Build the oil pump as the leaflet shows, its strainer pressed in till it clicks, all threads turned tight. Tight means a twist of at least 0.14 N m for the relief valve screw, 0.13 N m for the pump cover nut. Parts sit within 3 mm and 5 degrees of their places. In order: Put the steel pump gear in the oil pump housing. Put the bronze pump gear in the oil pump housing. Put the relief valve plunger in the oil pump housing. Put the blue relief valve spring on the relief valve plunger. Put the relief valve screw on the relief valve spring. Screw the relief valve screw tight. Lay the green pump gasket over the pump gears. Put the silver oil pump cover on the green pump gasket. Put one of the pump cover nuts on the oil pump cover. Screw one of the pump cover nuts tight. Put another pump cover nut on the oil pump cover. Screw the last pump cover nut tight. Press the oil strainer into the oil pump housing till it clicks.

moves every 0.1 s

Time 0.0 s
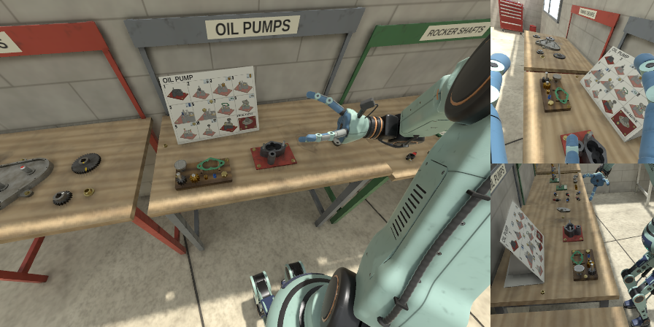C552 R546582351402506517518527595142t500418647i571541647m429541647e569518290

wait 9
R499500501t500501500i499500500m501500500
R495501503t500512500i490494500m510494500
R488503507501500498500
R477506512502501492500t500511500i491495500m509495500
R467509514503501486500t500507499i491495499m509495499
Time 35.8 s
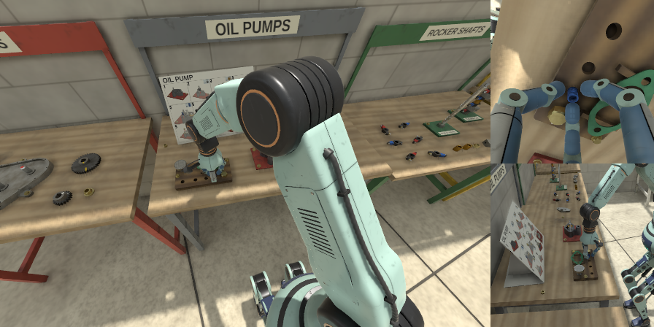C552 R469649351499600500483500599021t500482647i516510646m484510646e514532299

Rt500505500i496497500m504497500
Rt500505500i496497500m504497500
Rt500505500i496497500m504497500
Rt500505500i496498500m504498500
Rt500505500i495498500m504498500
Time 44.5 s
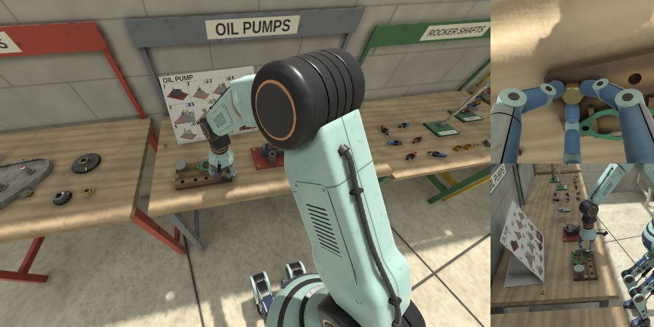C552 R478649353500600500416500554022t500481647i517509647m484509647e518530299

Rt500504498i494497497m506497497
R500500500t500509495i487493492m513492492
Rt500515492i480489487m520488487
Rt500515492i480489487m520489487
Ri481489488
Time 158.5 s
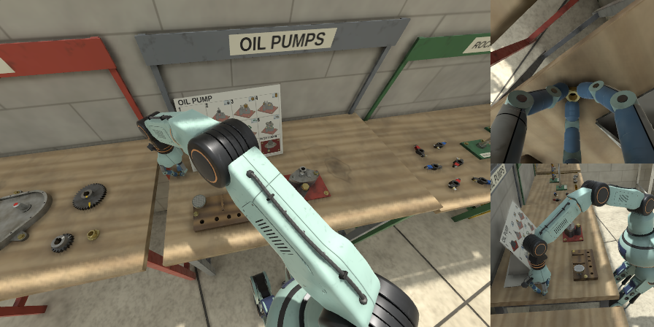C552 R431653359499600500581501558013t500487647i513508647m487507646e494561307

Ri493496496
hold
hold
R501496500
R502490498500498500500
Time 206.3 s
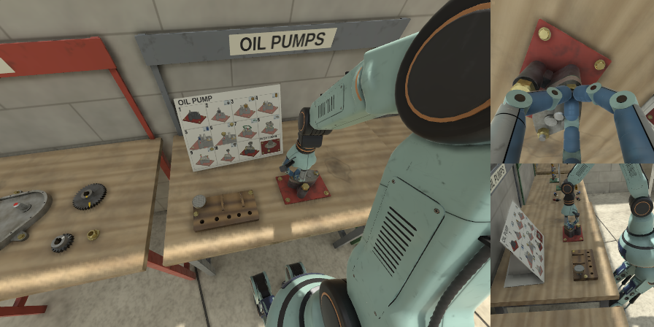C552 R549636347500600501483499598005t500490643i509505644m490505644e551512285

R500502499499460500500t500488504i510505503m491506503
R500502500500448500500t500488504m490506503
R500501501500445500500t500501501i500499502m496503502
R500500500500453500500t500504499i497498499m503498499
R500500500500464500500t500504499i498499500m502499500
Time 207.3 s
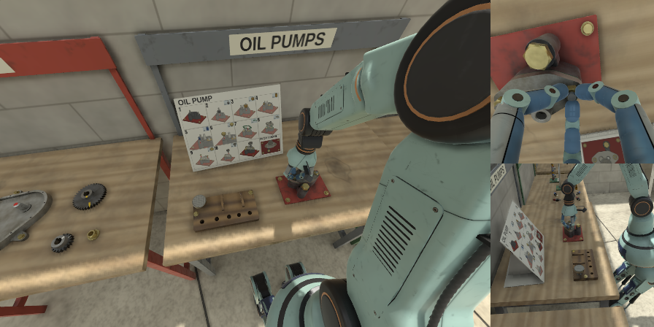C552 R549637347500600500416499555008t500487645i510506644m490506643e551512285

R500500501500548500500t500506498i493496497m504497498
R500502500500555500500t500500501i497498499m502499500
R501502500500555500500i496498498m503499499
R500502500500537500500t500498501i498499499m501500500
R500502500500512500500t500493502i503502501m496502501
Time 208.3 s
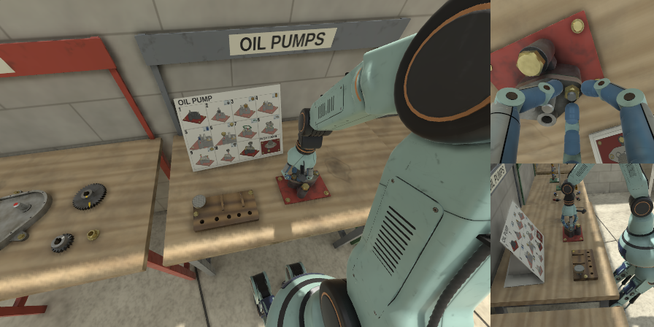C552 R549637347500600500424499565025t500479647i518510647m482510647e551512285

R500500500500464500500t500503500i498499500m502499500
R500500500500480500500t500503498i496498498m504498498
R500500500500494500500t500507497i491495496m509495496
R500500500500509500500t500501500i499499500m501499500
R500500500500521500500t500504499i495497498m506497498
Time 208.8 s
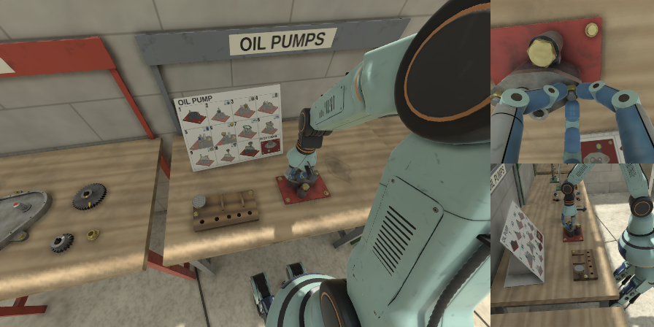C552 R549637347499600500411499545014t500485646i513507646m488508646e551512285

R500500500500526500500t500502499i496498498m504497498
R500500500500526500500i496499498m504497498
R500500500500517500500t500501499i498500499m501498499
Rt500499500i501502500m498500500
Rt500496501i503503501m496501501
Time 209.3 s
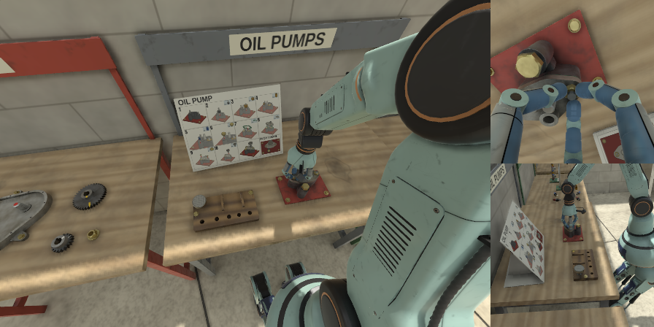C552 R549636347499600501428499570013t500484645i513506645m489509646e551512285

Rm496501500
Ri503502500
Rt500499500
Rt500499500i502502500m497501500
Rt500498500i502502501m497501501
R500500500500492500500
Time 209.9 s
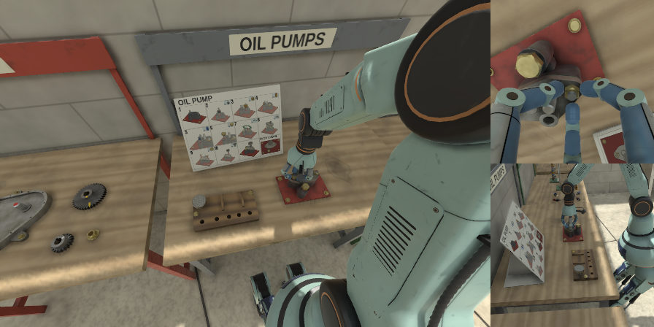C552 R549637347499600501427499569024t500480646i517510646m483510646e551512285

R500500500500482500500
R500500500500477500500
R500500500500477500500
R500500500500484500500
hold
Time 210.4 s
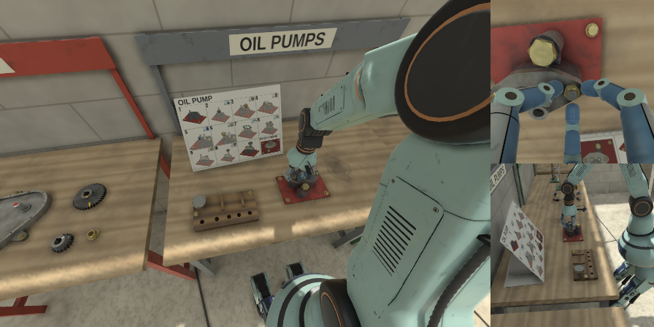C552 R549637347499600500408499540025t500479646i518510646m482511647e551512285

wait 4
R500501500
hold
hold
hold
Rt500504500i496498500m504497500
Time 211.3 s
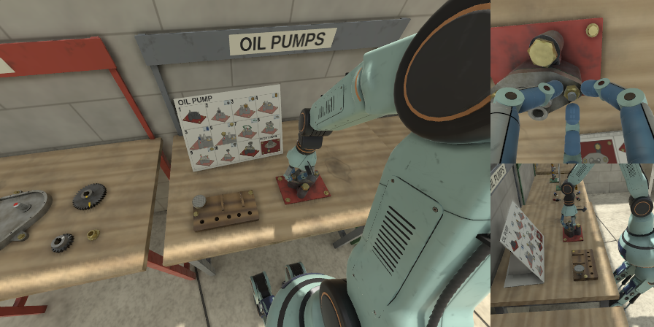C552 R549637347499600500408499540025t500479646i518510646m482511647e551512285

hold
Rm504497500
Rt500500501i499500500m501499500
Rt500503499i495497498m506497498
Rt500501500i499499500m502499499
Rt500506498i493496497m508495496
Rt500509495i487493493m513492492
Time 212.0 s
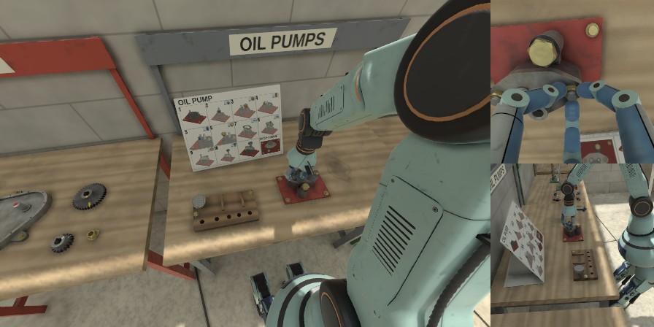C552 R549637347499600500408499540014t500485646i513507646m488507646e551512285

R500500500500503500500t500512494i484491490m516491490
R500500500500511500500t500510495i486492492m514492492
R500500500500519500500t500506498i490495495m510494495
R500500500500522500500t500502499i494498498m505496498
R500501500500518500500t500501500i497500499m502498499
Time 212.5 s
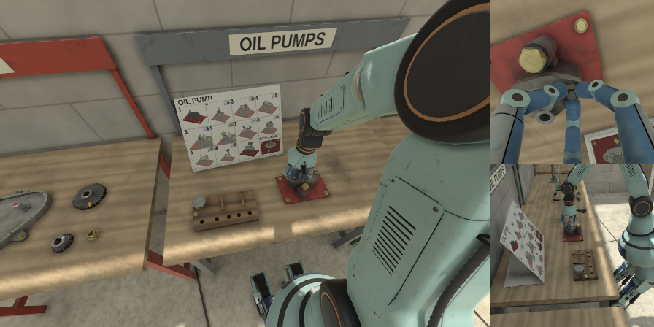C552 R549637347499600501420499560012t500485646i513505646m490507645e551512285

R500501500500510500500i499500500m500499500
Rt500499500i500501500m498500500
Rt500497499i502503499m496501499
hold
Rm497500500
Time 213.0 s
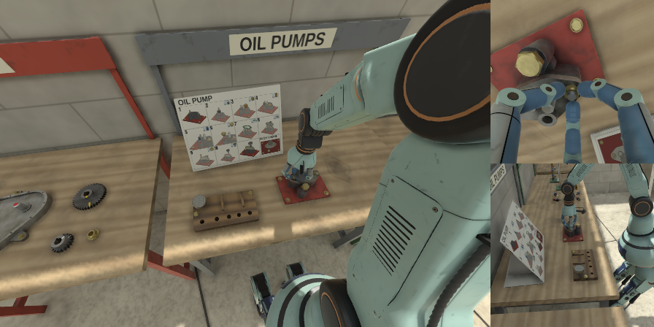C552 R549637347499600501426499567018t500482645i515507645m486509645e551512285

hold
Rt500499501i502502501m497501501
Rt500498501
Ri502502501m497501501
Rm498501501
Rt500499501i501501501
hold
R500500500500493500500
R500500500500477500500
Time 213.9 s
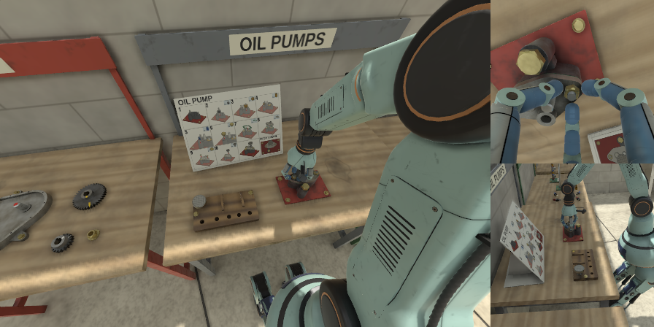C552 R549637347499600501420499560026t500479647i518510647m482510647e551512285

R500500500500470500500
R500500500500482500500
hold
hold
Rt500504500i496498500m503498500
Rt500505500i495497500m504497500
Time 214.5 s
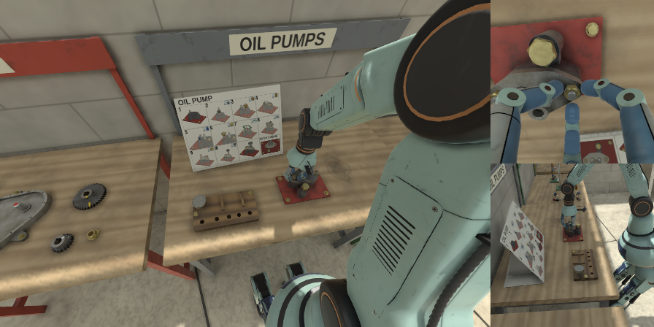C552 R549637347499600501409499541023t500481647i517510647m483510647e551512285

Rt500506500m505497500
Rt500506500i495497500m505497500
Rt500505498i494497497m506497497
R500501500t500511494i485492491m514492492
Rt500516490i479488485m520489486
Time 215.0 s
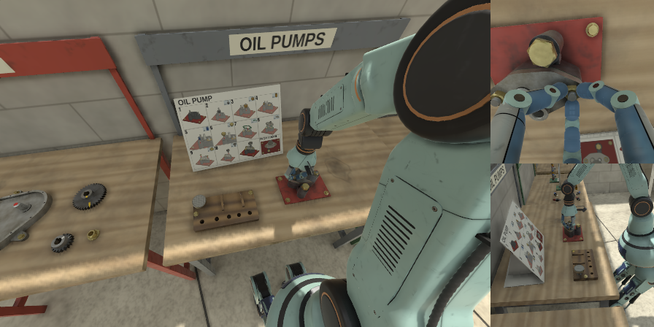C552 R549637347499600501409499541012t500486646i512507646m488507646e551512285

R500500500500506500500t500515492i482489488m517490489
R500500500500513500500t500516491i480488486m519489487
R500501500500517500500t500518490i478487484m521487485
R500501500499518500500i477488484
R500501500499518500500i476489484
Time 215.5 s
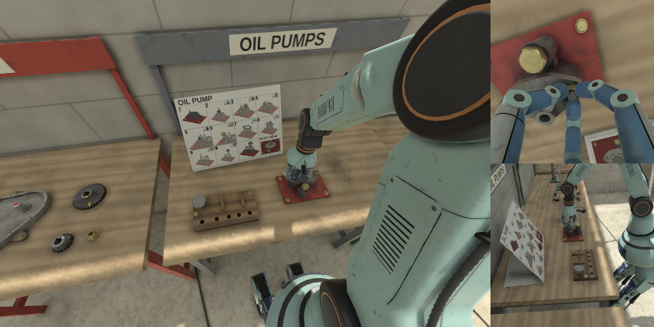C552 R549637347499600500422500563011t500486646i513505646m491507645e551513286

R500501500500518500500m519486486
R499501499500518500500i475490484m517486487
R500503499500518500500t500511494i481492488m515489489
R500504499500518500500t500512493i481491487m517489487
R500504499500518500500i480490487m518488487
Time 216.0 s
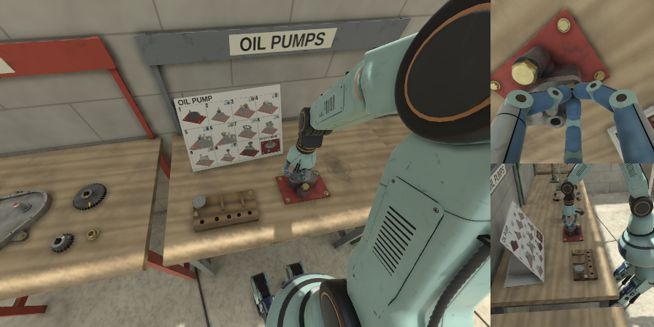C552 R549636347500600501447499585006t500490644i511504645m492507644e551512285

R500504499500518500500t500513492i478490485m518487486
R500504499499519500500
R500504499499519500500
R500504500500518500500
R500504499500512500500
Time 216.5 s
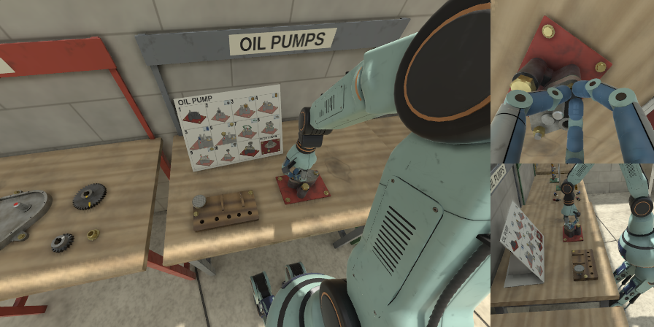C552 R549636347500600500477500597007t500490644i513502645m493510644e551512285

R499504499500505500500
hold
hold
R500503500500493500500t500513493i479492486m517486487
R500502500500485500500t500505497i487497493m508491493
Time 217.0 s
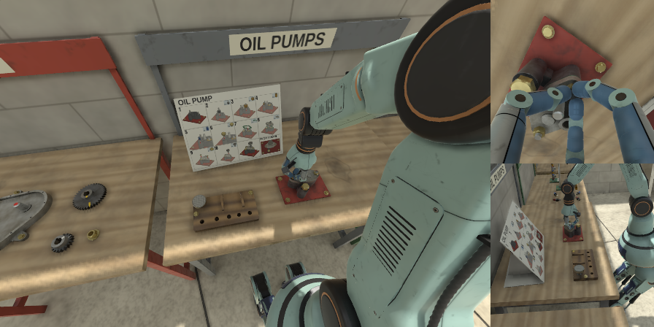C552 R549636347500600500472500596007t500490644i512502645m493510645e551512285

R500502500500484500500t500494501i500504499m496499499
R500502500500486500500t500489503i507508502m489502502
R501502500500491500500t500487504i509509503m488503503
Rt500487504i509508503m490502503
R500501500500499500500t500493502i504503501m496501501
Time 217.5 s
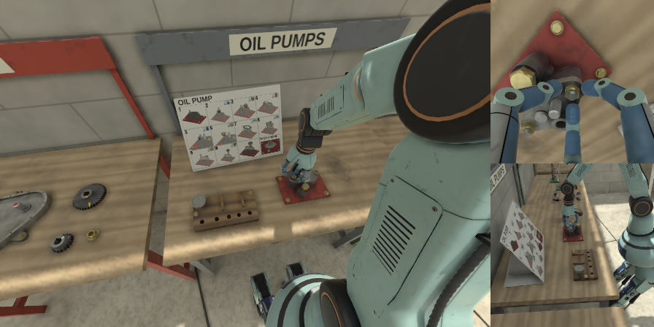C552 R549637347500600500456500590029t500477647i519511647m482511647e551512285

Rt500499500i501501500
Rt500502500i499499500
hold
hold
hold
R500500500500488500500t500501500m500499500
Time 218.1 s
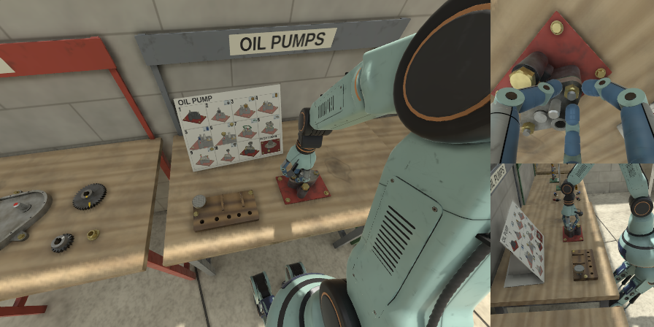C552 R549637347500600500456500590028t500478647i519511647m481511647e551512285

R500500500500476500500
R500500500500473500500
R500500500500474500500
R500501500500484500500
hold
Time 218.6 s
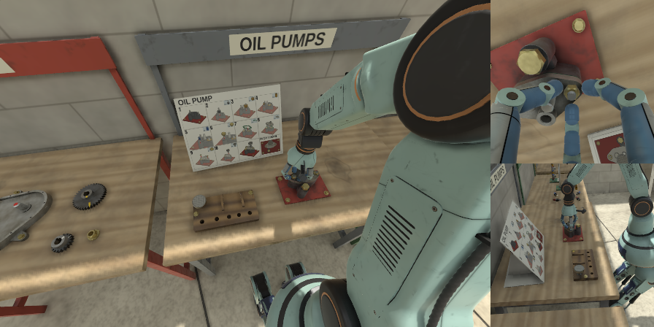C552 R549637347499600500423499564027t500479647i519511647m481510647e551512285

R500501500500499500500
Rt500506500i495497500m505498500
hold
Rt500506500m505498500
Rt500505500i495497500m505497500
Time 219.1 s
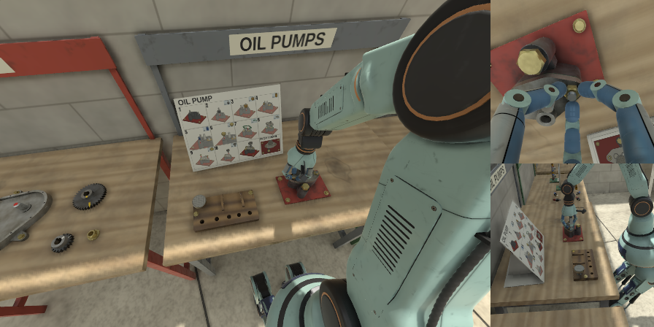C552 R549637347499600500422499563017t500484647i514508647m486508647e551513286

Rt500504498i497498498m503498498
R500500500t500509495i490494494m509494494
Rt500514492i484491489m515491490
Rt500513493i485491491m514492492
Rt500514493i484491490m515491491
Rt500512494i487492492m512493493
Rt500511494
R500500500500501500500t500513493i485491491m513492492
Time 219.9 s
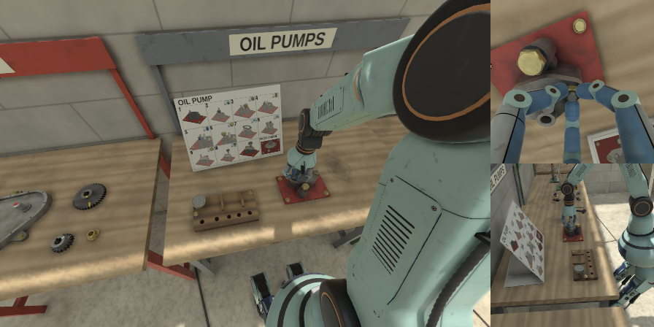C552 R549637347499600500423499563012t500486646i512507646m489507645e551513286

R500500500500508500500t500514493i484490490m515491491
R500501500500514500500t500515492i483490489m516491490
R500502500500517500500
R499502500500518500500m514490490
R499502500500518500500t500517491i479490487m516488489
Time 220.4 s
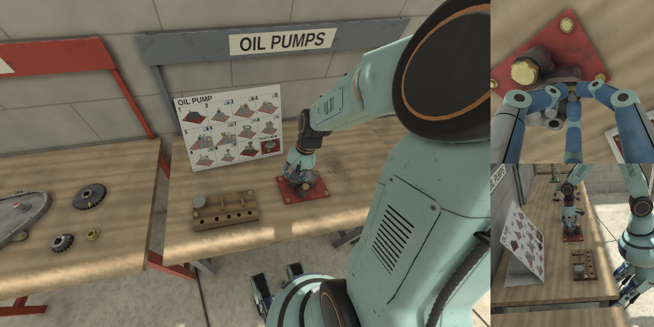C552 R549638347500600501443499582011t500486646i514505645m491508644e551513286

R499502500500518500500t500519489i475490484m518485486
R499502500500518500500t500522487i472489481m520483484
R499502500500518500500i471490481m518482485
R499502500500518500500i470491481
R498502500500517501500t500521487i470493481m515481486
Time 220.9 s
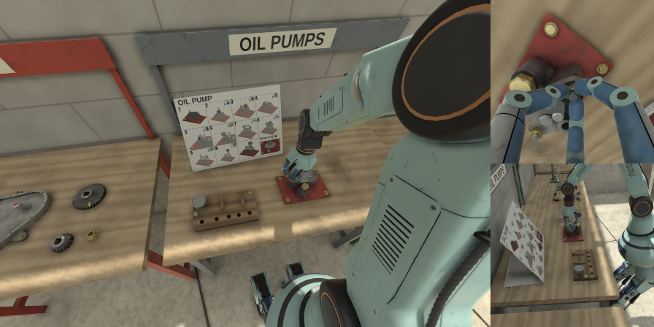C552 R550638347500600501473499596011t500486646i515502645m494510644e550513286

R498502500500511501500
Ri469496481m513479486
Rt501521488i468496481m512478487
Rt501522487i467496480m513477486
R499500500500499500500t501517491i474493485m513484489
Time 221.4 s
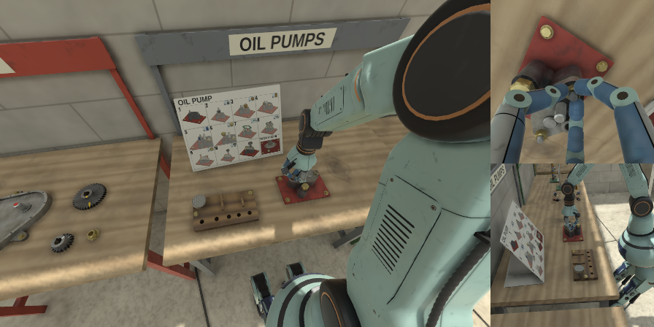C552 R550638347499600501478499598011t500486646i515502645m493510644e551513286

R498499500500493500500t500506497i491499496m504494497
R498499500499487500500t500499500i501500500m500501500
R498499500499485500500t500497500i503501500m498502500
R498499500500486500500t500500499i501499499m501501499
R499500499500491500500t500499499i502500499m500501499
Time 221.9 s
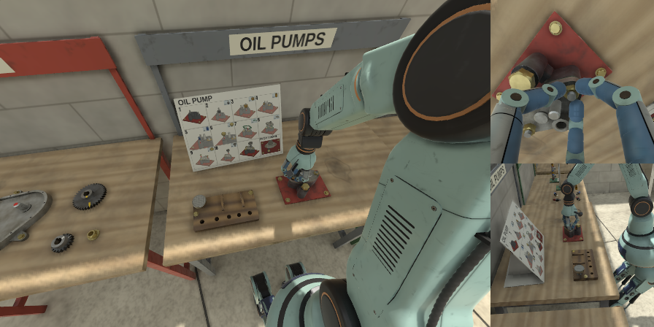C552 R549637347499600500457500590016t500483646i517503645m491511644e551513285

Rt500498499i503501500m498502499
R500500500t500497500m497502500
hold
Ri501502501m497500501
Rt500498501i500504501m495498502
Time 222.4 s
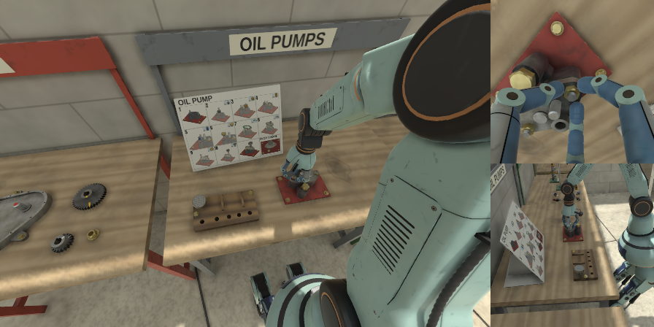C552 R549637347499600500456500590022t500481646i520505646m488513644e551513286

Ri499505501m495498502
Ri499505501m495498502
hold
hold
R500493500m498500500
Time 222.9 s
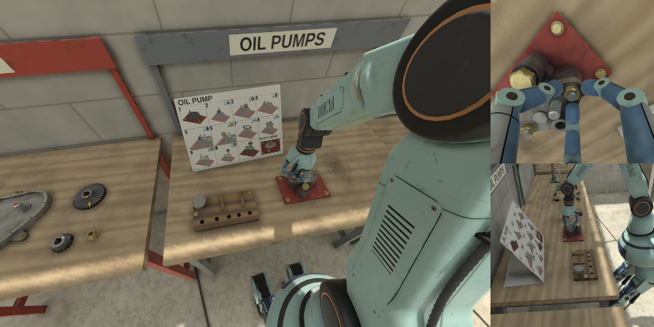C552 R549637347499600500456500590025t500479647i518510647m483510646e551513285

R500486500
R501481500500501500500
R504480501500503500500
R510484502500507500500
R516489503500512500500
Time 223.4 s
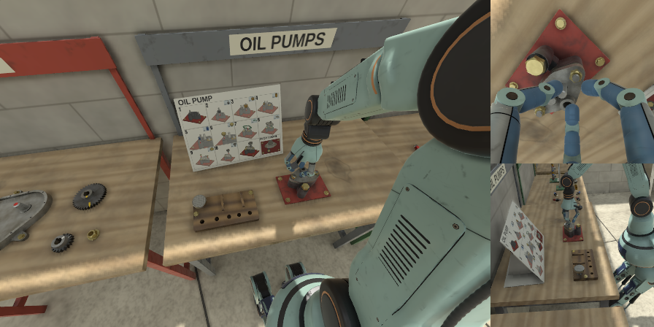C552 R552628348499600500463499593026t500479647i518510647m481511646e551510280

R521495504500519500500
R526498505500524500500
R528501506500526500500
R529504506500526499500
R526507505500522499500
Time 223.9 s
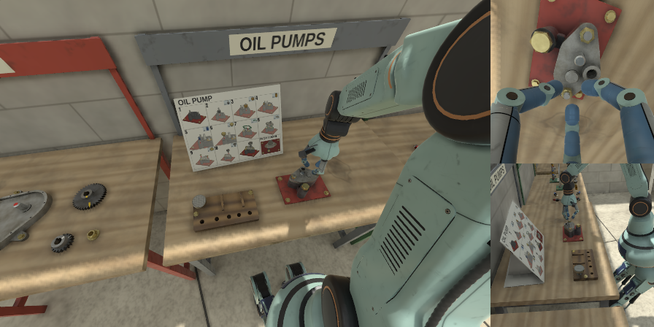C552 R567628351499600500507500600026t500479647i518510647m481511646e554511282

R521510504500517500500
R514515502500510500500
R508518501
R503517501
R500513500
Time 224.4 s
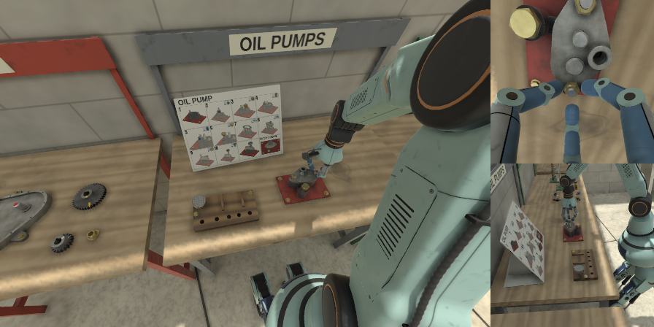C552 R572636352499600500520500598026t500479647i518510647m481511646e557514289

R500508500
R500503500
hold
hold
hold
R500493500
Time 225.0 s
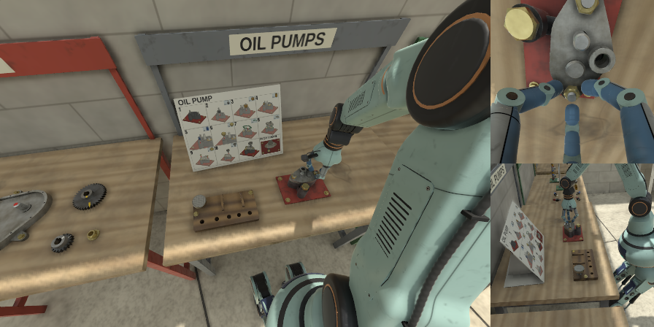C552 R572637352499600500519500598026t500479647i518510647m481511646e557515290

R499486500t500494500i505503500m495503500
R495480499501500500500t500482500i515509500m485509500
R489478497502499500500i515509500
R476482493505498500500
R462489489508497500500
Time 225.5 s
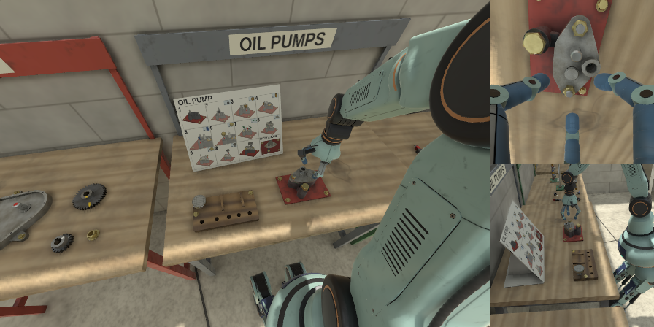C552 R564627350500600506518494598060t500462647i533519647m467519646e554510281

R450495486512496500500
R443499484516495502500
R442502483514494504500
R443503483510493504500
R440503484505492504500
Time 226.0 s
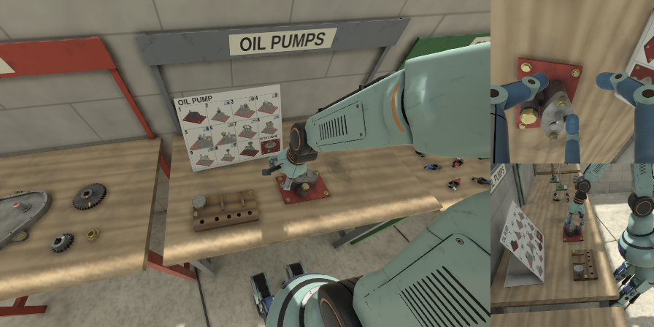C552 R534627341494596528508472596062t500461647i534519647m466520646e551506264

R440503485501492504500
R440504485499492504500
R440504485498492504500
R440503485498492503500
R439503485497492502500
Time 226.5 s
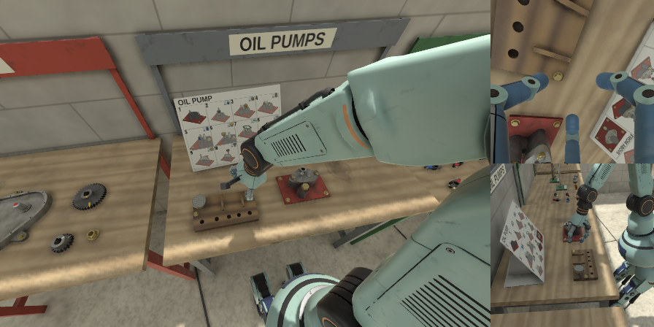C552 R501629332486596525495474596062t500461647i534519647m466520646e548507267

R440503486492493499500
R440504486488494495500
R440506487486494492500
R443508488487495491500
R452512489490496493500
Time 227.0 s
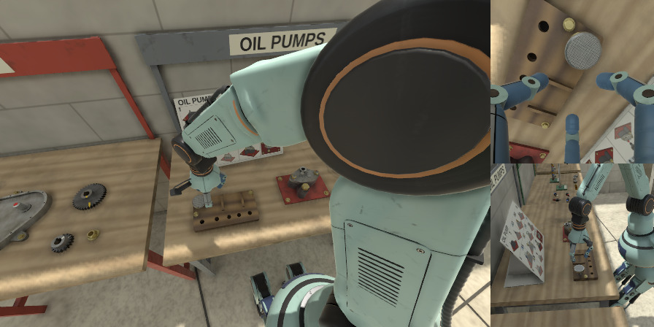C552 R470632324497600504483496598062t500461647i534519647m466520646e530514280

R463516491494497496500
R478520495
R491522498
R498518500500500500500
R500513500
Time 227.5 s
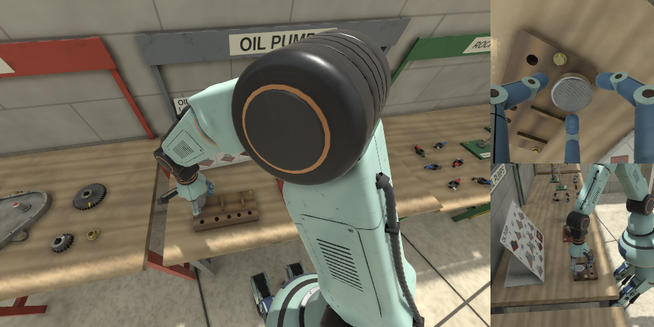C552 R462642321500600500481500598062t500461647i534519647m466520646e517522286

hold
R501502500
hold
hold
Rt500505500i495497500m504498500
hold
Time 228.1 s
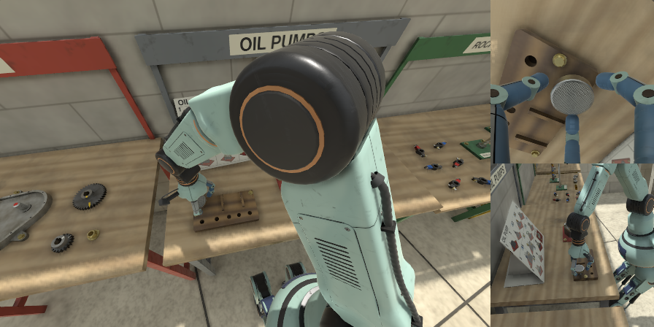C552 R462643321500600500481500598061t500462647i533519647m467519646e517522286

Rt500505500m504498500
Rt500505500i495497500m504498500
Rt500505500i495497500m504498500
Rt500505500i495497500m504498500
Rt500500499i499500500m504498501
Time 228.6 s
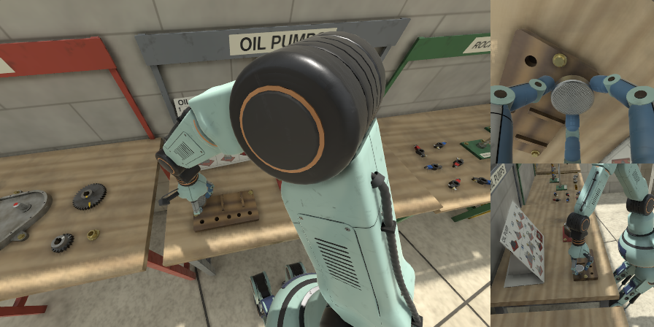C552 R462643321500600500481500598047t500469647i527516647m473516646e517522286

Rt500502499i498499499m500499500
Rt500507498i491495497m506496498
Rt500513497i485491494m512493495
Rt500515495i482489492m517490493
hold
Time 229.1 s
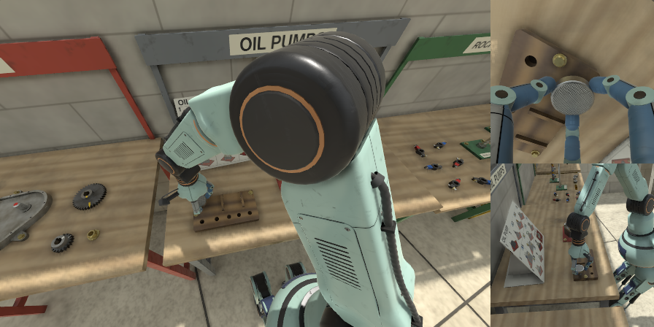C552 R462643321500600500481500598044t500470647i526516647m474515646e517522286

hold
R500494500i483489493m516491493
R501488500
R505481501
R512477504
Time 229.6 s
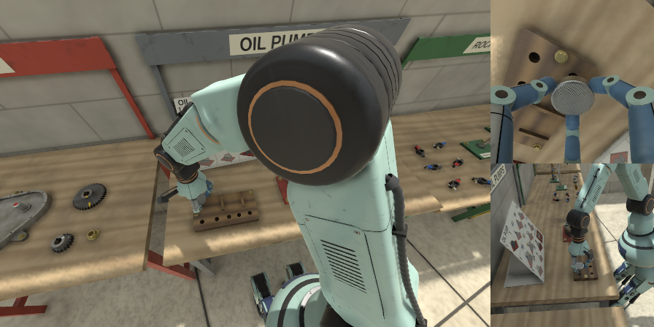C552 R463638322500600500481500598044t500470646i526515646m474515646e520520284

R526477509
R539481513
R550485516
R556488519
R558490520
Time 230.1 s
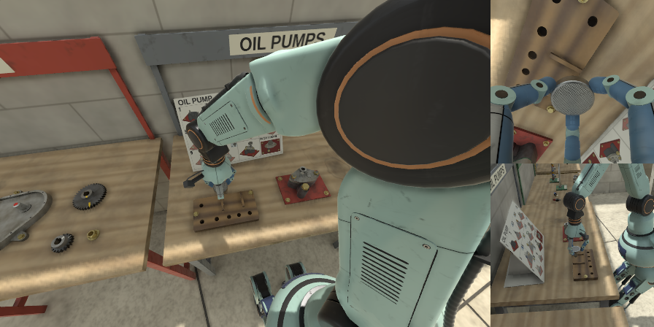C552 R485628329499600500481500598044t500470646i526515646m474515646e534513280

R560491520
R560491519i484488493
R560491519
R559491520
R560490520
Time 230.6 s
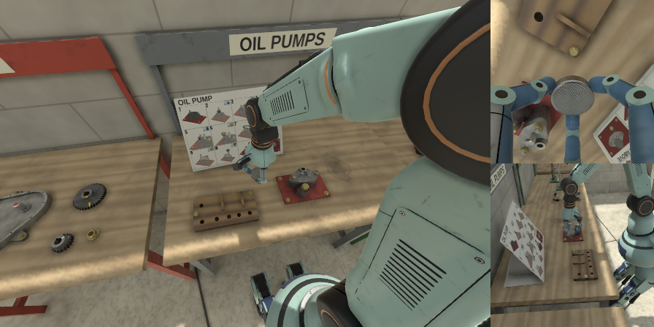C552 R517623341499600500481500598044t500470646i526515646m474516646e546509276

R561490520
R560491520
R559494520
R555496519
R547502516
